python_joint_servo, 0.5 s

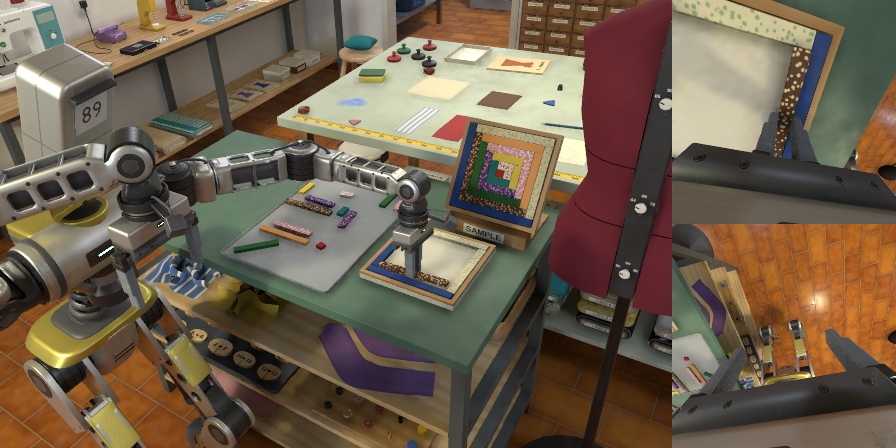R joints 150 17 -119 78 -35 98 -130, 395 -86 369, 0 0 -100, 0 -100 0, 110. L joints 82 60 -82 60 93 -86 -1, 515 466 42, 6 -13 -99, 0 -99 13, 18. Torso joints 321. Base. Camera 1045 -501 927, -50 66 -56, 82 56 -8
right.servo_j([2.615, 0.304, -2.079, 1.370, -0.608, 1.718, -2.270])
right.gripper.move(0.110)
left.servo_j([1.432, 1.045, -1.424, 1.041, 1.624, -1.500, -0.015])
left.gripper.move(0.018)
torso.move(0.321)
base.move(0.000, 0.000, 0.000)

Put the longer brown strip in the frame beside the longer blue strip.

left.servo_j([1.434, 0.991, -1.436, 0.954, 1.622, -1.552, -0.041])
left.gripper.move(0.000)
